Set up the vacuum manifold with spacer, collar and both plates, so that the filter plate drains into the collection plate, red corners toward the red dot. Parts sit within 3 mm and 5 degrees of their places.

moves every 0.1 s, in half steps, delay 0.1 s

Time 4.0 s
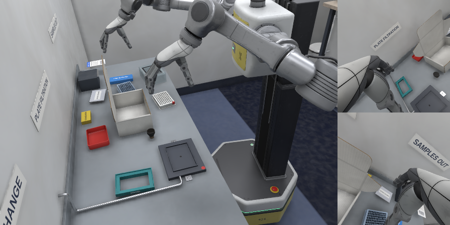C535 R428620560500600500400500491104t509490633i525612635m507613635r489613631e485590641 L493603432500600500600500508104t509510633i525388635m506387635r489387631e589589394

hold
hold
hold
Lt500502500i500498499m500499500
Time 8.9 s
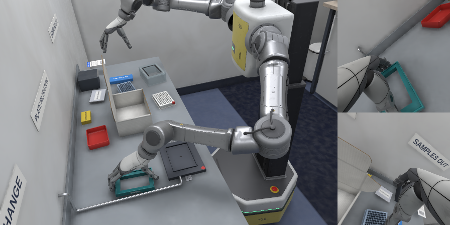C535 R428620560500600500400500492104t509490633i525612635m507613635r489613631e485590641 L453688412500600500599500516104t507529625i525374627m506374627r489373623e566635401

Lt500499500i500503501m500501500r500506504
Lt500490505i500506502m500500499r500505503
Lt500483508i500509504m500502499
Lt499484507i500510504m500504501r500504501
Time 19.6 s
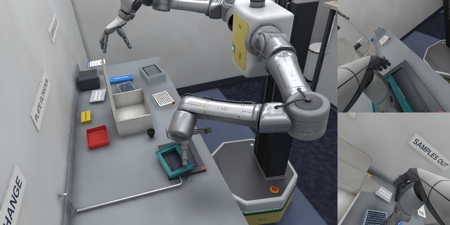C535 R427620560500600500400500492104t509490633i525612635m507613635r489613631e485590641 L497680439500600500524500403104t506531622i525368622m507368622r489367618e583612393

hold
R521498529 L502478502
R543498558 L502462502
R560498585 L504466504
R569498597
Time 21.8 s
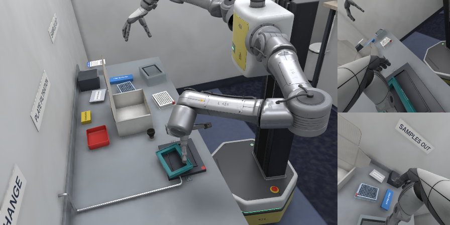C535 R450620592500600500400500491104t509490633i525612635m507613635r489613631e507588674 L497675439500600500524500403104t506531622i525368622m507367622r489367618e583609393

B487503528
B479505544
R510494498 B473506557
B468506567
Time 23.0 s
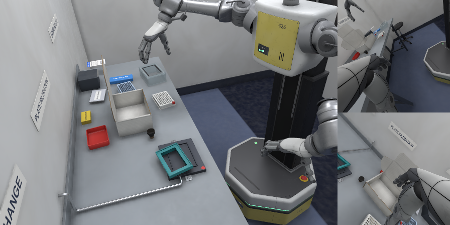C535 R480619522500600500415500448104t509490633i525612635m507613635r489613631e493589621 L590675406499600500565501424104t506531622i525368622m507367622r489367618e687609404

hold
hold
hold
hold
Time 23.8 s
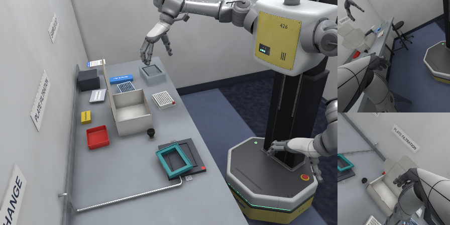C535 R480619521500600500415500447104t509490633i525612635m507613635r489613631e493588620 L591675406500600500565500424104t506531622i525368622m507367622r489367618e689608404

hold
hold
L474480509500488500500t500497502i500503502m500503502r500503502
L445466519500476500500t501492504i500507505m500506505r500507505
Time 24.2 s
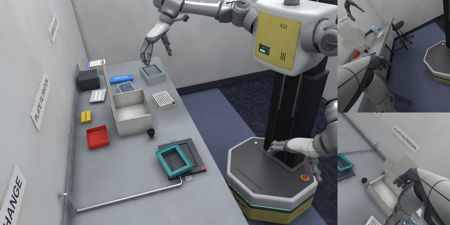C535 R480619521500600500415500447104t509490633i525612635m507613635r489613631e493588620 L590674406500600500567500426104t506531622i525368622m507368622r489367618e688609404

L409466526500466500500t501489505i500510507m500509507r500510507
L389478531500460500500t501489505i500511508m500511508r500511508
L376488536500458502500t501493503i500511507m500511507r500511507
L372492538498456502500i500510506m500511506r500510506
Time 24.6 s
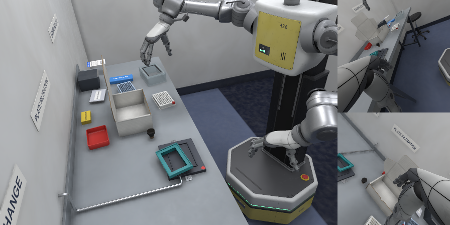C535 R480620521500600500415500447104t509490633i525612635m507613635r489613631e493588620 L572669411501600500582499443104t508520628i525379630m507378630r489378626e680614401

L372494540498456502500t500499500i500505503m500505503r500505503
L372496538498456504500t500497501i500504502m500504502r500504502
L372498538500456504500t501494503
L372498538500454502500t501495503
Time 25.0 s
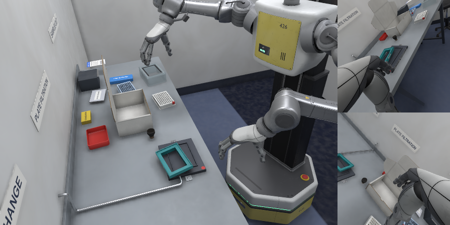C535 R480620521500600500415500447104t509490633i525612635m507613635r489613631e493588620 L543669418501600501597499475104t508515631i525387634m507387635r489386631e652630399

L372498538498454502500t500496502i500499500
L372498538498456502500t500496501i500502501m500502501
L372500538498456502500t500499500i500501500m500501500
L374500536498456502500t500496501i500503501m500501500
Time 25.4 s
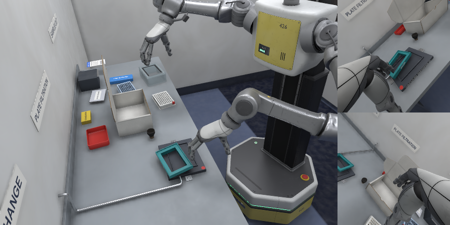C535 R480620522500600500415500447104t509490633i525612635m507613635r489613631e493588620 L516669425501600501600499506104t509510633i525389635m507388636r489387631e624639405

L378506536496456502500t500501501i500499500m500499500
L387510533496460502500m500499500
L411520528498466502500
L437524519498474502500t500501500
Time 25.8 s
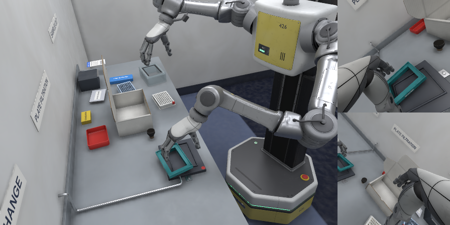C535 R479620522500600500415500447104t509490633i525612635m507613635r489613631e493588620 L493671431501600501594499533104t509510633i525388635m507387635r489387631e600642417

L466518510498484502500
hold
L502500500
L504500500
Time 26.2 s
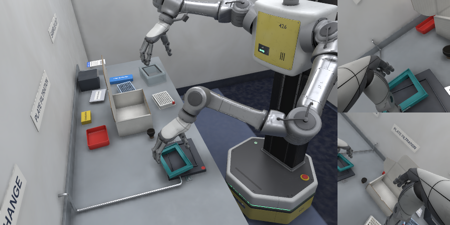C535 R480620522500600500415500447104t509490633i525612635m507613635r489613631e493588620 L489673432500600500592500540104t509510633i525388635m507387635r489387631e596644420

hold
hold
L504500498
hold
L504500498
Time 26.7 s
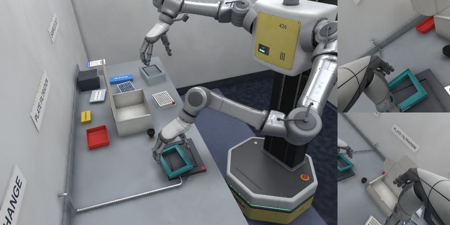C535 R479620522500600500415500447104t509490633i525612635m507613635r489613631e493588620 L489674432500600500592500540104t509510633i525388635m507387635r489387631e596644420

hold
hold
hold
L502506498504500498500
L500514496506500494500
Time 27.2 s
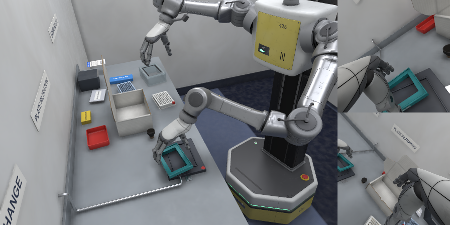C535 R480620522500600500415500447104t509490633i525612635m507613635r489613631e493588620 L489674432501600501592499540104t509510633i525388635m507387635r489387631e596644420

L498524496508498492500
L500528496506498492500t501495501i500501500m500502500r500502500
L502526498504498494500t501492501i500504501m500505500r500506500
L504520500i500504501
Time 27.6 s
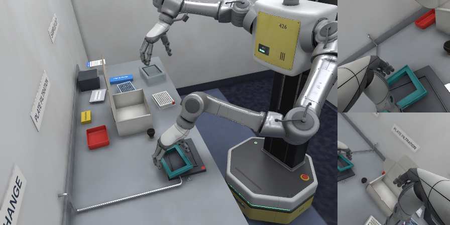C535 R479620522500600500415500447104t509490633i525612635m507613635r489613631e493588620 L488680431506600505591492541100t509506634i525389635m507389635r489389631e594645422

L504512500t501495500i500506500m500505500r500506500
Lt500501500m500505500r500506500
Lt500501500m500505500r500506500
Li500497500m500505500r500501500
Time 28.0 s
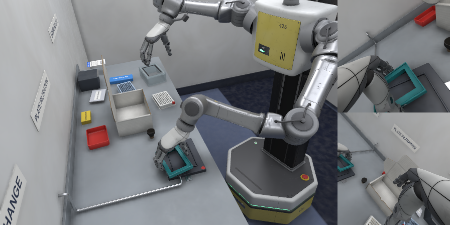C535 R480620522500600500415500447104t509490633i525612635m507613635r489613631e493588620 L489682431507600505591492541093t510505633i525395635m507396635r489396631e595645422

Lm500505500
Lt500497500i500502500m499500500r500501500
Lt500490502i500508501m500502500
Lt501482502i500512501m500504500r500503501
L502498500t500479502i500511501m501506500r500504501
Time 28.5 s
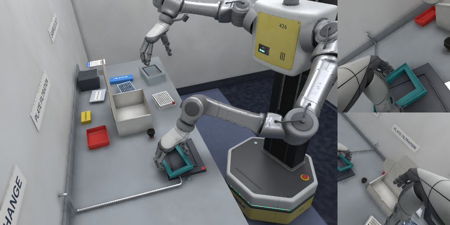C535 R480620522500600500415500447104t509490633i525612635m507613635r489613631e493588620 L489682431507600505591492541090t510503634i525397636m506397635r489397631e595645422

Lt500480501m500507500
L502496500t500481501i499510501
L504478502t500481501r500503500
L506458506500502502500t500481501
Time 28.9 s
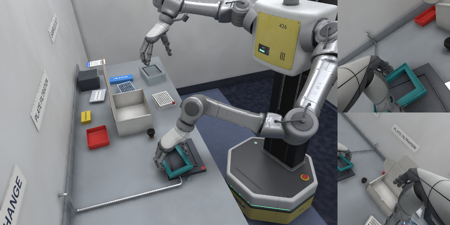C535 R479620522500600500415500447104t509490633i525612635m507613635r489613631e493588620 L489681431507600505591492541089t510502634i525398636m506397635r489397631e595645422

L523452523498512506500t500481501
L540464540494522508500t500481501r500504500
L540496540494526508500t500481501
L529524529494524508500t500481501
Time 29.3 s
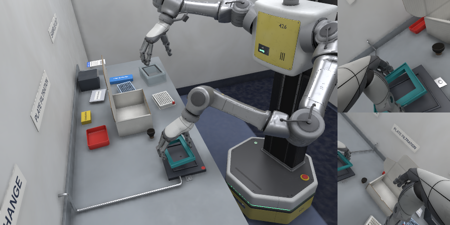C535 R480620522500600500415500447104t509490633i525612635m507613635r489613631e493588620 L493674437503600502595497532089t510502634i525398636m506397635r489397631e598645419

L515526513t500481501
L506512506500506502500t499481501
L502498502t499481501
Lt499481501
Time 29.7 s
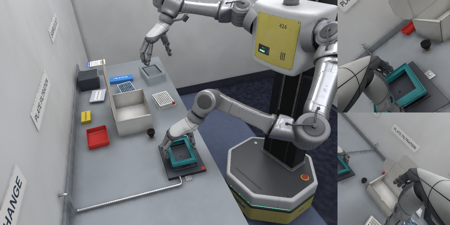C535 R479620522500600500415500447104t509490633i525612635m507613635r489613631e493588620 L495678439500600500597500523089t510502634i525398636m506397635r489397631e603648418

Lt499481501
Lt499481501
L502502500t499481501
L502510500498498498500t499481501
L504516500t499481501
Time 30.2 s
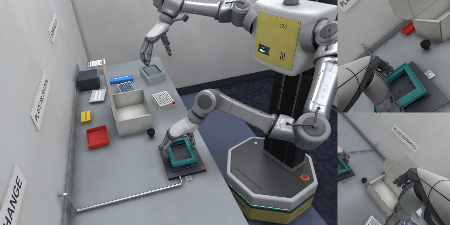C535 R480620522500600500415500447104t509490633i525612635m507613635r489613631e493588620 L495678439500600500597500523089t510502634i525398636m506397635r489397631e603649419

L502516500t499481501
L502514500t499481501
L502510500t499481501
L504506500t499481501
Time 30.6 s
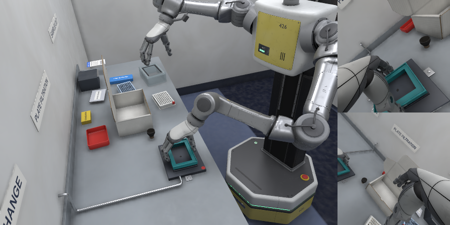C535 R480620522500600500415500447104t509490633i525612635m507613635r489613631e493588620 L495682439501600499597499524089t510502634i525398636m506397635r489397631e603650419

Lt498481501
Lt498481501
L502498500t498481501
Lt498481501
R492508510t500503501i500497501m500497500r500497500 Lt499490501i500505501m500503500r500502500
R473526529500502500500t500505501m500499500 Lt500500501i500500501m500501500r500500501
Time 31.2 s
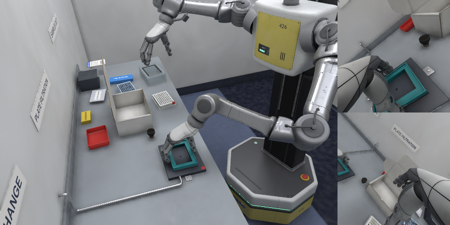C535 R479620522500600500415500447104t509490633i525612635m507613635r489613631e493589621 L496683439501600499597499524089t510502634i525398636m506397635r489397631e603650420

R452546550500504500500t500515503i500492502m500496500r500497500 Lt500501500i500499500m500499500r500499500
R439560565500506500500t500501500i500499500m500498500 L502498502
R431568571500506500500t500505501i500499500m500497500 Lt500499500i500499500m500499500r500499500
R427570574500506502500t499494498i500503499m500499500 Lt500501500i500499500m500498500r500498500
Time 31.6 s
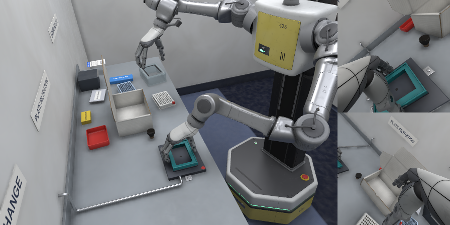C535 R469630532501600500414501450093t510498635i525607636m506609635r489610631e498593633 L496683439501600499597499524092t510505634i525396636m506396635r489396631e603650420

R426570576500506502500 L502486500t499504500i500495500m500495500r500495500
R428570576500506502500m500501500 L502462498t499507499i500493499m500492500r500491500
R428572576500506500500 L508432490t499505499i500493499e493462480
R427572574500506500500t500499500 L517410475
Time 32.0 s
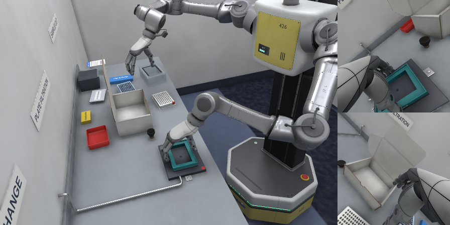C535 R453645547500600500412500453098t509494634i525609636m506609635r489610631e504597643 L496678439501600499597500524104t509510633i525389635m506389635r489389631e602647418

R427570574498506502500 L532410452
R429572574500506502500 L548422426
R433574571500508502500 L561442405
R437574565 L567462393
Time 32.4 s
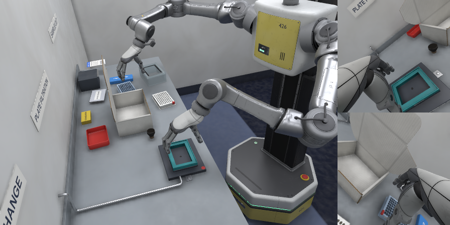C535 R437660563501600500410501457099t509493634i525609636m506609635r489610631e506602648 L503661428500600499597500524104t509511633i525389635m506387635r489386631e610638409

R446568553500506502500 L569482389
R462560538 L569492387
R479542521 L569498389
R492520508500502502500 L569498389
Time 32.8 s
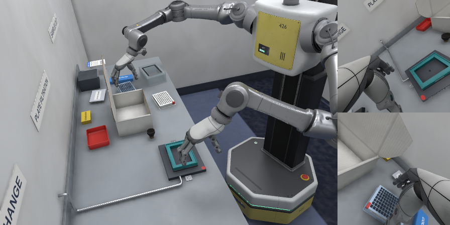C535 R427674573501600500409501460099t509493634i525609636m506609635r489610631e507608648 L516658406500600499597500524104t509511633i525389635m506387635r489386631e627634402

L569498391500500502500e571474479
L567498395
L560498407
L546498426
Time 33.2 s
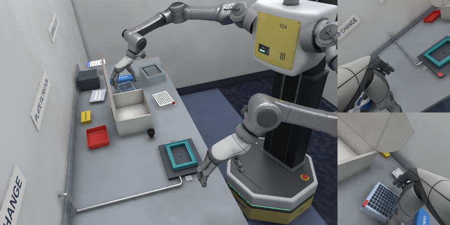C535 R426675573500600500408500460099t509493634i525609636m506609635r489610631e506608647 L530658384500600500597500523104t509511633i525389635m506387635r489386631e641629398

L532500450
L515498477
hold
hold
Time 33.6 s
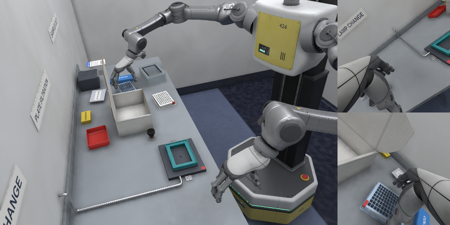C535 R426675573500600500408500460099t509493634i525609636m506609635r489610631e506608647 L535658375500600500597500523104t509511633i525389635m506387635r489386631e644627398

hold
hold
hold
R504498498
R504498496
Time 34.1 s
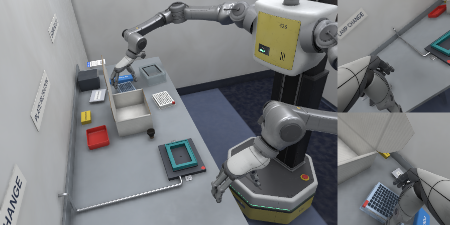C535 R426675573500600500408500460099t509493634i525609636m506609635r489610631e506608647 L535658375500600500597500524104t509511633i525389635m506387635r489386631e644627398

hold
hold
hold
R500508502
R500522504t500502500i500499500m500498500r500498500
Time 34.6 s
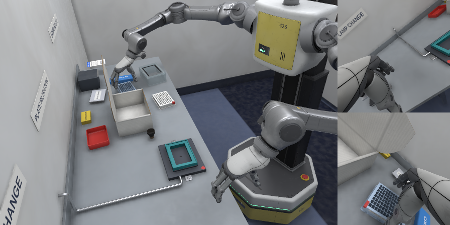C535 R426676573500600500408500460099t509493634i525609636m506609635r489610631e506608647 L535658376500600500597500524104t509511633i525389635m506387635r489386631e644627398

R500532504t501505500i500496500m500495500r500495500
R500532504t501505500r500495500
R500526502t501505500i500496500m500495500r500495500
R502520502t501505500i500497500m500495500r500495500
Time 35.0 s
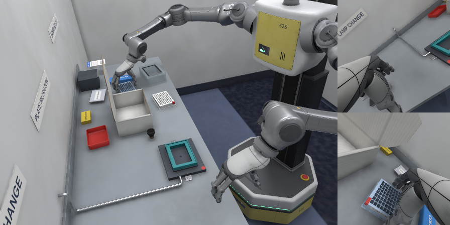C535 R426683573500600500408500460089t510499634i525604636m506604635r489604631e506612646 L535658376500600500597500524104t509511633i525389635m506387635r489386631e644627398

Rt501505500i500496500m500495500r500495500
R502502500t501505500m500495500r500495500
R502498500t501505500i500497500m500495500r500495500
Rt501505500i500497500m500495500r500495500
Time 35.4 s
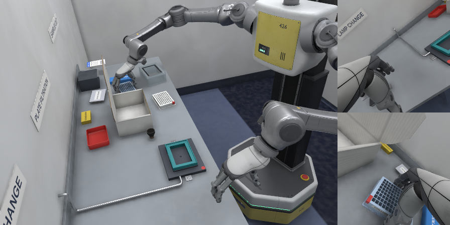C535 R426684573500600500408500460079t511504634i525600636m506599635r489598631e506612646 L535658376500600500597500524104t509511633i525389635m506387635r489386631e644627398

Rt500501500i500497500m501500500r500499500
Ri500497500m500501500
Ri500497500r500501500
Rt500505501i500499500m500499500r500499500
Rt501513500i500496500m500496500
Rt501520500i500492501m500494500r500497500
R502494500t501521499i499490500m500494499
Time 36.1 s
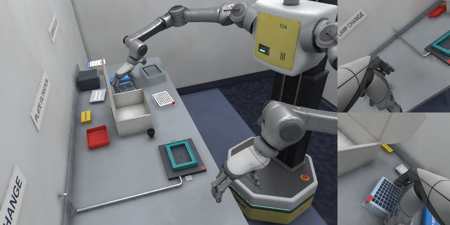C535 R426684573500600500408500460076t511506634i525598636m507598635r489598631e506612646 L535658376500600500597500524104t509511633i525389635m506387635r489386631e644627398

R506472498t501520499i499489500m500493499r500496500
R514444491t501520499
R529416481t501520499
R546398468t501520499
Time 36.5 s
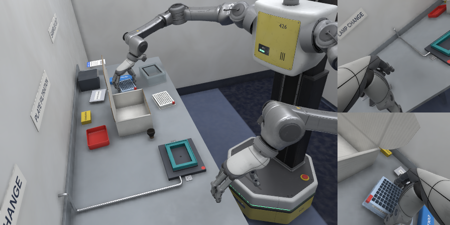C535 R427677572500600500408500460075t511506634i525597635m507598635r489598631e506610647 L535658376500600500597500524104t509511633i525389635m506387635r489386631e644627398

R558392453t501520499m500494500
R561394441500502500500t501520499
R560408421500504498500t500520499
R557428401500506498500t500520499
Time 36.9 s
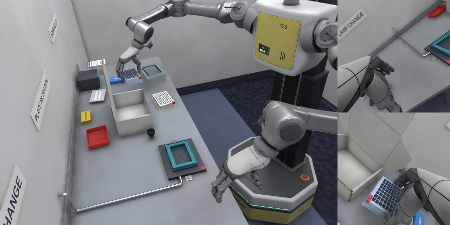C535 R440655560499600500408499462075t511506634i525597635m507598635r489598631e506599647 L535658376500600500597500524104t509511633i525389635m506387635r489386631e644627398

R550452381t500520499
R546468372500504500500t500520499
R542482370500504500500t500520499
R540490368500504500500t500520499
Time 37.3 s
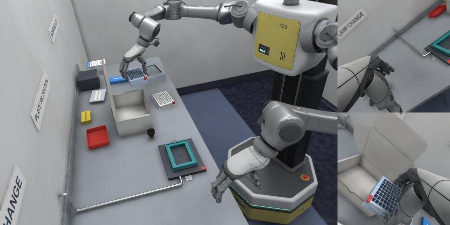C535 R449648538500600500406500465075t511506634i525597635m507598635r489598631e498600635 L535658375500600500597500524104t509511633i525389635m506387635r489386631e644627398

R542498370500504500500t500520499
R544502372500504500500t500520499
R548506374500504500500t500520499
R554510373500504500500t500520499 L502498502
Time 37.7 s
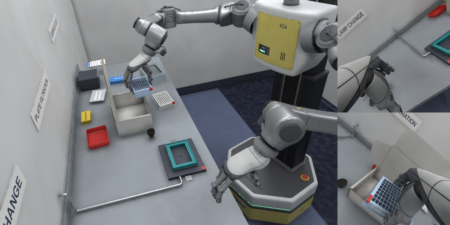C535 R457648512500600500405500468075t511506634i525597635m507598635r489598631e490604611 L535658375500600500597500524104t509511633i525389635m506387635r489386631e644627398

R558512375498504502500t500520499
R560514379498504502500t500520499
R562518383498504500500t500520499
R564520385500504500500t500520499e518522373
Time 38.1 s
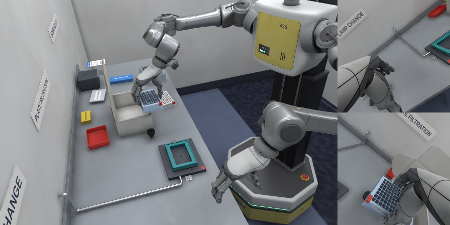C535 R469651486500600500404500471075t511506634i525597635m507598635r489598631e488606585 L535658375500600500597500524104t509511633i525389635m506387635r489386631e644627398

R564522385500504500500t500520499
R566522385498504502500t500520499
R566526385498504502500t499520499
R567530389498504500500t499520499
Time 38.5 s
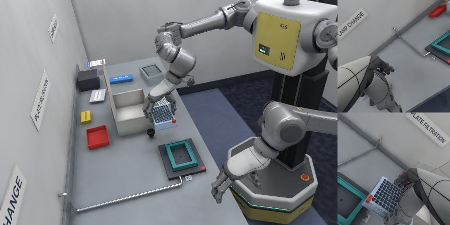C535 R484657459500600500403500474075t511506634i525597635m507598635r489598631e496609553 L535658375500600500597500524104t509511633i525389635m506387635r489386631e644627398

R561540395t499520499e559524391
R554548407498502502500t499520499e563530399
R539558434t499520499
R524556461t499520499
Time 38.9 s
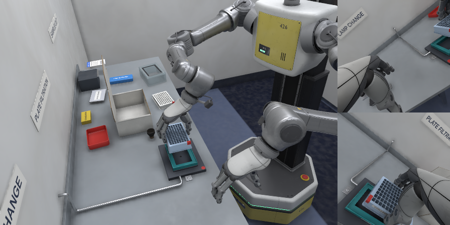C535 R495665441500600501403500476075t511506634i525597635m507598635r489598631e505612536 L535658375500600500597500524104t509511633i525389635m506387635r489386631e644627398

R509536486t499520499e519512477
Rt499520499
Rt499520499
Rt499520499
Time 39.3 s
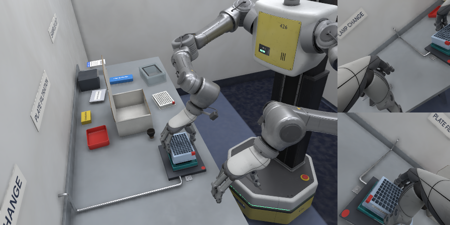C535 R497672437500600500403500476075t511506634i525597635m507598635r489597631e509615531 L535658375500600500597500524104t509511633i525389635m506387635r489386631e644627398

Rt499520499
Rt499520499
R500498506t499520499
R498498506t499520499
R498498506t499520499
Rt499520499
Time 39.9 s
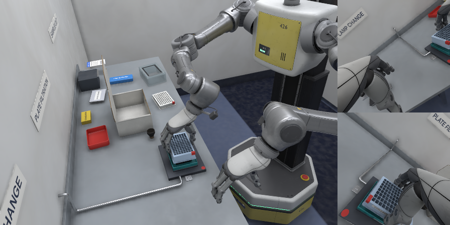C535 R496672437500600500403500476075t511506634i525597635m507598635r489597631e509615531 L535658375500600500597500524104t509511633i525389635m506387635r489386631e644627398

Rt499520499
Rt498520499
R502502502t498520499
R500508502t498520499e506500492
R500514502500498500500t498520499i500490501e504494494
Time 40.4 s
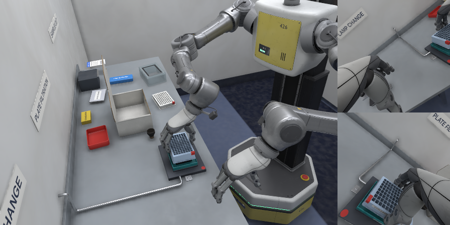C535 R496672437500600500403500476075t511506634i525597635m507598635r489597631e509615531 L535658375500600500597500524104t509511633i525389635m506387635r489386631e644627398

R500516502t498520499e504498496
R500516502t498520499e506498492
R500512502t498520499e506506496
R500506502t498520499e506506494
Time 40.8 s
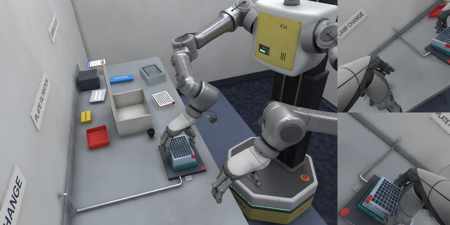C535 R496676437500600500403500475075t511506634i525597636m507598635r489597631e509614531 L535658375500600500597500524104t509511633i525389635m506387635r489386631e644627398

R502502504t498520499
Rt498520499
Rt498520499
Rt498520499
Rt498518499i500493500
Rt496503501i500509497m500503498r501500500
Rt494483498i500530488m500517494r500508498
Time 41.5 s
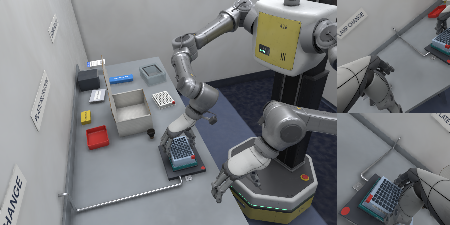C535 R496677437500600500403500475075t511506634i525597636m507598635r489598631e509615531 L535658375500600500597500524104t509511633i525389635m506387635r489386631e644627398

Rt494461487i501539481m500536485r500529489
Rt495460483i500535479m500536483r500540481
Rt497472483
Rt499486488
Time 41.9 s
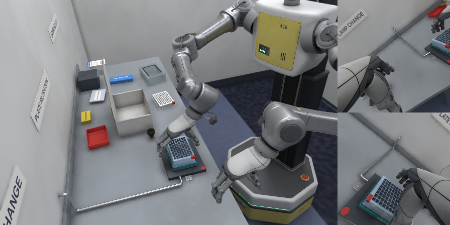C535 R496677437500600500403500475104t507475626i526635619m507629623r489624622e509615531 L535658375500600500597500524104t509511633i525389635m506387635r489386631e644627398

Rm500507494r500508493
hold
R500494502
R500470504
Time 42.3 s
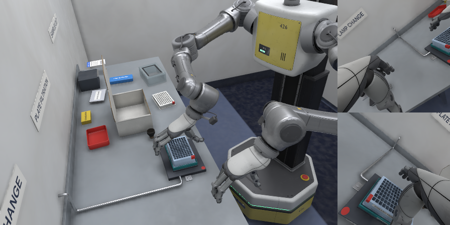C535 R496677437500600500403500475104t506461615i525642612m507642613r489643609e509615531 L535658375500600500597500524104t509511633i525389635m506387635r489386631e644627398

R498444510
R494422534
R489418565500498498500t500501501i500498502m500498502r500498502
R483430597t501505503i500495505m500494505r500495505
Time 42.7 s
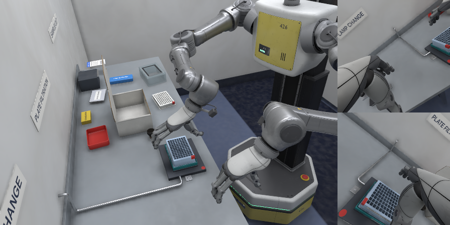C535 R495666441499600499403499475104t506461615i525642612m507643612r489643608e504607537 L535658375500600500597500524104t509511633i525389635m506387635r489386631e644627398

R478452619500496500500t501508507i500492508m500491508r500491508e443482603
R474474631t501511510i500490510m500490510r500490510e446498619
R475486635502498498500t501512508i500489509m500489509r500489510
R475494635502498498500t500505504i500494505m500495504r500495504
